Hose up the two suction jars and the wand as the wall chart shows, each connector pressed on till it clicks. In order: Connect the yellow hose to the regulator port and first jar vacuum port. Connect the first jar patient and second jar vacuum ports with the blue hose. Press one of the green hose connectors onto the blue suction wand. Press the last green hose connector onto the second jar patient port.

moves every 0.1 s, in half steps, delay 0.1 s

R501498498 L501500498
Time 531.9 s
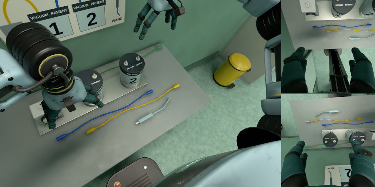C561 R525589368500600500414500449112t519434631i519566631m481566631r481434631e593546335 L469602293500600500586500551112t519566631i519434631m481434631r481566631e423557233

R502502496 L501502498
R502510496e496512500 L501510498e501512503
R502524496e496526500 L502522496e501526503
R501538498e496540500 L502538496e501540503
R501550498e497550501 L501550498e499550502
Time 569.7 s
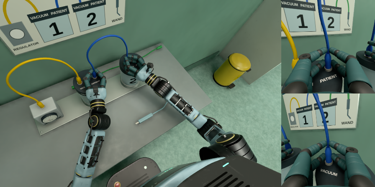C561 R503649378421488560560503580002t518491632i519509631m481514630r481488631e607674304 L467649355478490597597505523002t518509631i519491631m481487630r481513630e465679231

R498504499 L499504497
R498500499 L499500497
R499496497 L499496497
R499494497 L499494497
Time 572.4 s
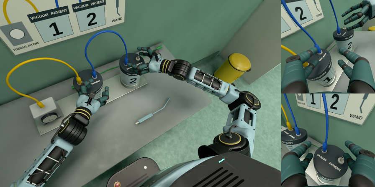C561 R515643376416535542539484591083t518451631i519549631m481550631r481450631e630634322 L474647334522534592590530468052t518534631i519466631m481466631r481535631e424645219

R573494497489466434500 L536510417447550542500
R575498498490466432500 L540516417446546544500
R579504500489464429500 L542520418443542545500
R583512504490464427500 L542524418442538547500
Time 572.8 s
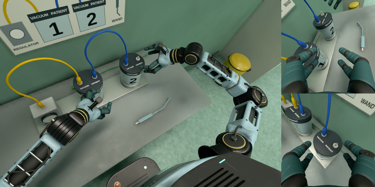C561 R529643377431569524513479597082t518451631i519549631m481550631r481450631e629627326 L480650319532567567566535433052t518534631i519466631m481466631r481534631e420630222

R585518505488464427500 L543528421440532548500
R584524507489466425500 L543532425438528547500
R581532508489466425500 L541536429436522546500
R581540508491466426500 L542542432437518544500
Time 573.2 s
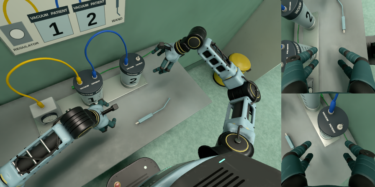C561 R541647377456589510489484598082t518451631i519549631m481550631r481450631e623626330 L486655308523589540547526416052t518534631i519466631m481466631r481534631e422626233

R586560508492470433500e469490518 L543558430442512538500e549484593
R591580511492476444500 L544572428453508530500
R585598510497484462500 L538584434468506519500
R571608507 L530586446
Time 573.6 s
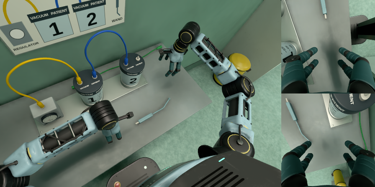C561 R556656379491600501468496595082t518451631i519549631m481550631r481450631e618624332 L493664296505600508536506407052t518534631i519466631m481466631r481534631e429624248

R546600503 L521576464
R527582500 L511560479
R512552499 L504538488
hold
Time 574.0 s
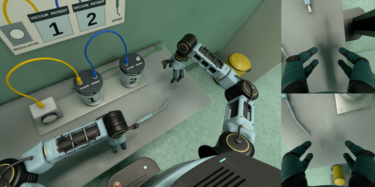C561 R566672381500600500465500594082t518451631i519549631m481550631r481450631e622628330 L497677289500600500535500406052t518534631i519466631m481466631r481534631e432629250

hold
L499502497
hold
hold
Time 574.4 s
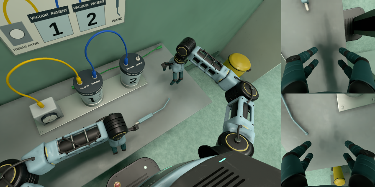C561 R566676381500600500465500594082t518451631i519549631m481550631r481450631e623628329 L497679289501600500535500406052t518534631i519466631m481466631r481534631e432630249

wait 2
B501495502
B502485507
B503474512
B505464516
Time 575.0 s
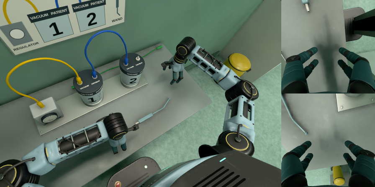C561 R566675382500600501464499593082t518451631i519549631m481550631r481450631e624628332 L498679290501600500535500406052t518534631i519466631m481466631r481534631e433630250

B506456519
B507450522
B508446524
B508443525
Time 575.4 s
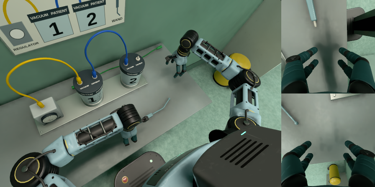C561 R572676395500600500459500591082t518451631i519549631m481550631r481450631e632628347 L509679299501600500541500409052t518534631i519466631m481466631r481534631e447630255

B508442526
B508442526
B508445524
B507451522
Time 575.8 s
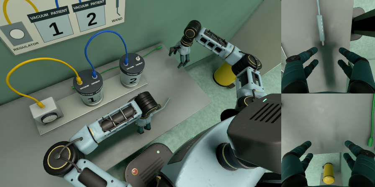C561 R580676416500600500451500587082t518451631i519549631m481550631r481450631e644628376 L526679314501600500549500413052t518534631i519466631m481466631r481534631e469630266

B506458519
B505466516
B504475511
B502485506
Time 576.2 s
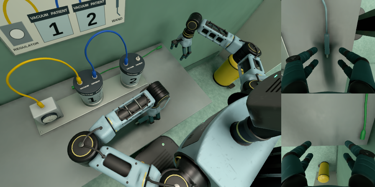C561 R583676427500600500446500584082t518451631i519549631m481550631r481450631e648628388 L534679323501600500553500415052t518534631i519466631m481466631r481534631e477630271

hold
hold
hold
hold
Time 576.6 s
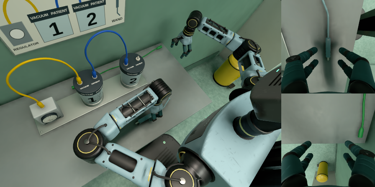C561 R583676430500600500445500584082t518451631i519549631m481550631r481450631e649628392 L535679325501600500554500416052t518534631i519466631m481466631r481534631e480630272

hold
hold
hold
hold
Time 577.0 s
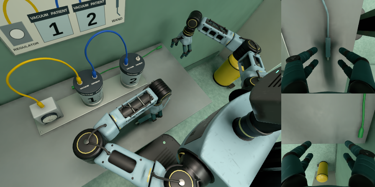C561 R583676430500600500445500584082t518451631i519549631m481550631r481450631e649628391 L535679325501600500554500416052t518534631i519466631m481466631r481534631e480630273

R483510511t500502500i500498500m500497500r500502500 L499504497
R468524528500498500500t500505501i500492501m500492501r500507501 L499510497
R449540546500496500500t500517500i500475499m500474499r500525499 L499516497
R437548558t500501500i500499500m500500501r500501500 L497520496500498500500
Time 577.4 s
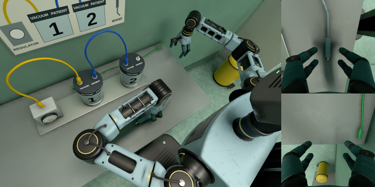C561 R581677432500600500445500584079t518453631i519547631m481547631r481452631e647629392 L535680325501600500554500416052t518534631i519466631m481466631r481534631e480631273

R428554562503494499500i500506499m500506499 L497522496
R425556563t500492500i500512500 L497522496
R428554557503494499500m500506499 L498522495500498500500
R433550551 L498522495
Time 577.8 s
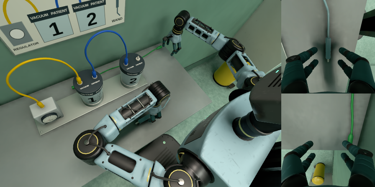C561 R570686442500600499443501582074t518454631i519544631m481544631r481456632e630633394 L535684325500600500555500416052t518534631i519466631m481466631r481534631e480632272

R445542537 L499520497
R459532524 L499516497
R474520511504498500500
hold
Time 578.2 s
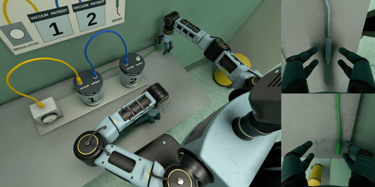C561 R561694449500600499442501581077t518453631i519547631m481546631r481454631e611633392 L535687325500600500555499417052t518534631i519466631m481466631r481534631e480634271

hold
hold
hold
hold
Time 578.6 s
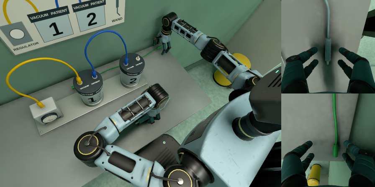C561 R559695450500600500441500581077t518453631i519547631m481547631r481454631e607632391 L535688325501600500555500417052t518534631i519466631m481466631r481534631e480634271

R502496496498500504500t500497500i500503500m500504500r500496500
R502496496495500506500
R503496495495498506500m500503500
hold
hold
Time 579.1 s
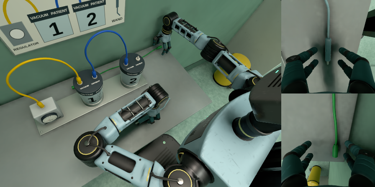C561 R559695450498600498441500580082t518451632i519549631m481550631r481450631e607632391 L535688325501600500555500417052t518534631i519466631m481466631r481534631e480634271

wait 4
R503498495
hold
hold
hold
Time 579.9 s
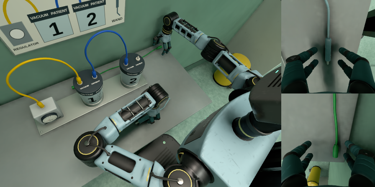C561 R559695450497600498440500580083t518451632i519549631m481550631r481450631e608632391 L535688325501600500555500417052t518534631i519466631m481466631r481534631e480634271

hold
R500508496500502500500t500511500i500489500m500488500r500511500
R500518496
R500518496t500510500i500489500m500488500r500511500
R500512496t500511500i500489500m500488500r500511500
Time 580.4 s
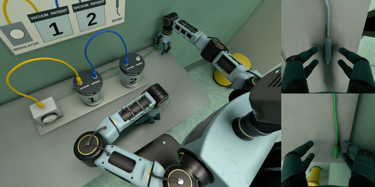C561 R559696450497600497441500581068t518458632i519543632m481542631r481457632e608633391 L535688325501600500555500417052t518534631i519466631m481466631r481534631e480634271

Rt500511500i500489500m500488500r500511500
Rt500512500i500488500m500488500r500512500
Rt500506500i500489500m500501500r500511500
R502500496t500506500i500494500r500506500
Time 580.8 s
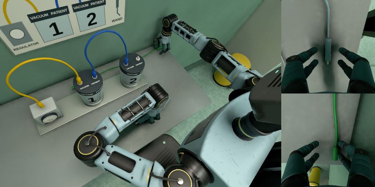C561 R559698450497600498441500581043t518471632i519531632m481531631r481469632e607633390 L535688325501600500555500417052t518534631i519466631m481466631r481534631e480634271

Rt500502499i500498499m500498499r500502499
Rt500508498i500491497m500486498r500509497
R502502496
R503504495
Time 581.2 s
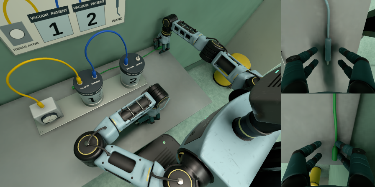C561 R559698450497600498441500581026t518479630i519521630m481527630r481478630e606633390 L535688325501600500555500417052t518534631i519466631m481466631r481534631e480634271

R503506495t500496501i500503501m500499501r500497501
R503508495t500495501r500495502
Rm500502502
R503506495i500505501
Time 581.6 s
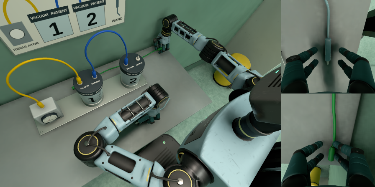C561 R559699450497600498441500581025t518478631i519519630m481523630r481479630e606633390 L535688325501600500555500417052t518534631i519466631m481466631r481534631e480634271

Ri500504501
hold
Ri500504502m500497500
Rm500496499
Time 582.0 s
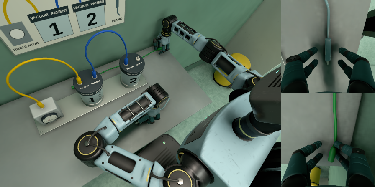C561 R559699450497600498441500581028t518477631i519522630m481526632r481477631e606634390 L535688325501600500555500417052t518534631i519466631m481466631r481534631e480634271

Ri500504502m500495499
R502502496m500494499
hold
Ri500505501m500494499
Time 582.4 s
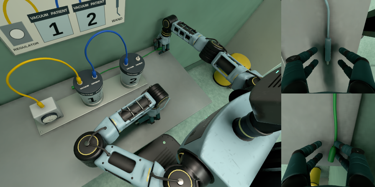C561 R559699450497600498441500581029t518477631i519522631m481526632r481477631e606634390 L535688325501600500555500417052t518534631i519466631m481466631r481534631e480634271

R503502495500502500500
Rm500494498
Ri500506501
R503502495500500500500
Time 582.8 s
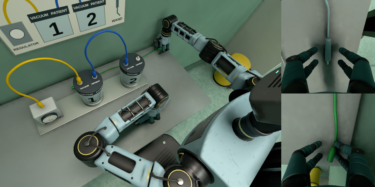C561 R559699450497600498441500581029t518477631i519522631m481524631r481477631e606634390 L535688325501600500555500417052t518534631i519466631m481466631r481534631e480634271

hold
hold
hold
Rm500497500
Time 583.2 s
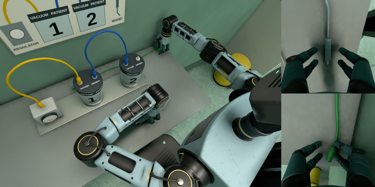C561 R559699450496600498441499581029t518477631i519523631m481522630r481477631e607634390 L535688325501600500555500417052t518534631i519466631m481466631r481534631e480634271

R502504496t500504500i500497500m500500501r500505500 L501508498t500495500i500505500m500505500r500495500
R502510496i500496500m500501500 L503522499502500501500
R503512495499500497500t500504500i500496500r500505500 L504536502t500495500i500505500m500505500r500495500
Rt500504500i500496500r500505500 L504546502t500495500i500505500m500505500r500495500
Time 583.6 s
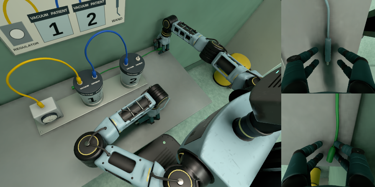C561 R559700450496600498441499581025t518480631i519521631m481523631r481480631e606634390 L535689325500600500555500417046t518531631i519469631m481468631r481532631e480635271

Rt500504500i500501501r500505500 L504548502t500495500i500505500m500505500r500495500
Rt500504500m500501500r500505500 L502546501t500495500i500505500m500505500r500495500
Rt500504500i500502501r500505500 L502536501t500495500i500505500m500505500r500495500
R505508496t500504500r500505500 L501528498t500495500i500505500m500505500r500495500
